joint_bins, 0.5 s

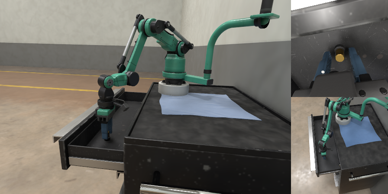R joints -9 69 152 0 90 54, 376 61 28, 1 0 -100, -71 -71 0, 33. Camera 611 577 316, -59 -76 -27, -80 60 3

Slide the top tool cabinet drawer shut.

128 117 123 128 128 128 116
